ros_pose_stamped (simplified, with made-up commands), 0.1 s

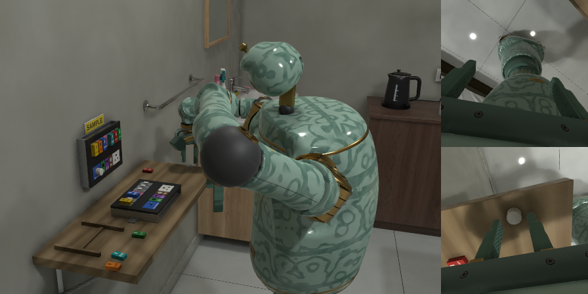R 270 -647 890, 0 1 -100, -91 40 0, 37. L 278 122 1113, 0 0 -100, 0 -100 0, 110. Base. Camera 409 1041 1567, -14 -93 -35, -99 15 2
right_pose: {position: {x: 0.2696, y: -0.6474, z: 0.8898}, orientation: {x: -0.546, y: 0.838, z: 0.003, w: 0.003}}
right_gripper: {position: 0.0373}
left_pose: {position: {x: 0.2784, y: 0.1215, z: 1.1125}, orientation: {x: -1.000, y: 0.000, z: 0.000, w: 0.000}}
left_gripper: {position: 0.1100}
base: {forward: 0.0000, left: 0.0000, turn_left: 0.000}

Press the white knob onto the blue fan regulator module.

right_pose: {position: {x: 0.2706, y: -0.6473, z: 0.8877}, orientation: {x: -0.546, y: 0.838, z: 0.002, w: 0.002}}
left_pose: {position: {x: 0.2784, y: 0.1218, z: 1.1124}, orientation: {x: -1.000, y: 0.000, z: 0.000, w: 0.000}}
